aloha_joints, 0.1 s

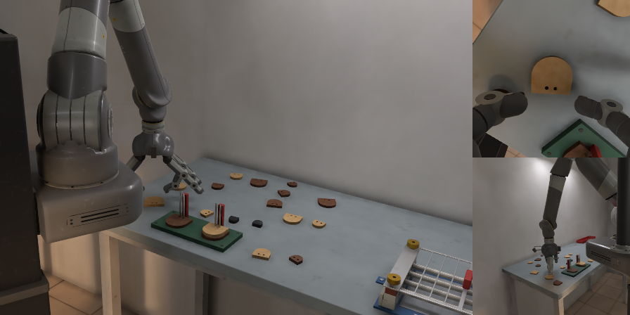R joints -64 31 -21 130 20 27 38, 343 280 44, 0 -1 -100, 92 -40 0, 51, tips 0 -38 160, 30 124 157, 0 36 162, -30 124 157. Torso joints 791. Base. Camera -206 -921 638, 53 77 -35, 83 -55 5
[-1.112, 0.542, -0.361, 2.268, 0.348, 0.469, 0.661, 0.33, 0.000, -0.038, 0.160, 0.030, 0.124, 0.157, 0.000, 0.036, 0.162, -0.030, 0.124, 0.157, 0.791, 0.000, 0.000, 0.000]

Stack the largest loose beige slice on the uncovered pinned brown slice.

[-1.080, 0.558, -0.333, 2.269, 0.378, 0.444, 0.645, 0.34, 0.000, -0.038, 0.159, 0.030, 0.124, 0.157, 0.000, 0.035, 0.161, -0.030, 0.124, 0.157, 0.791, 0.000, 0.000, 0.000]
